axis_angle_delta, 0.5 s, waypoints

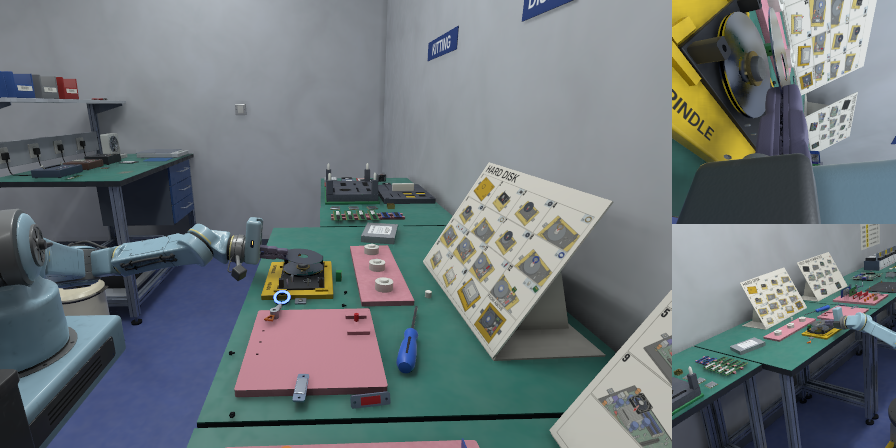R 379 -397 882, 1 -99 -13, 0 -13 99, 0. Base. Camera -508 -496 1219, 96 -3 -29, -3 -100 0

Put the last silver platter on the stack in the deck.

position: 0.1 0.2 -1.7; rotation: 0.85 0.49 0.18 0.3; gripper: 0.0
base: -0.1 0.0 0.0
